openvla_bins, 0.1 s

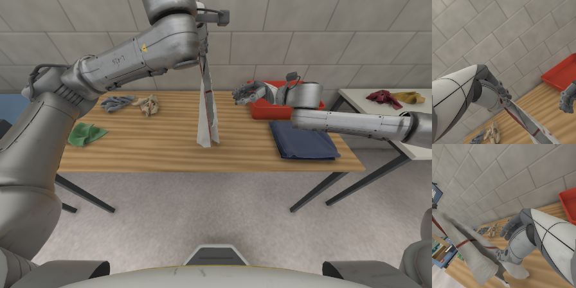R 84 -180 563, -92 30 23, -8 -75 66, 33, tips 15 26 134, 25 75 136, 6 75 136, -11 76 131. L -41 -285 434, 4 23 97, -7 97 -23, 0, tips 17 -43 135, 25 -53 135, 9 -52 136, -12 -52 131. Base. Head 0 49. Camera 622, 0 -66 -75

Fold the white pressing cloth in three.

128 128 128 128 128 128 80 128 128 128 128 128 128 128 128 128 128 128 128 128 128 128 128 128 128 1 128 128 128 128 128 128 128 128 128 128 128 128 128 128 128 128 128
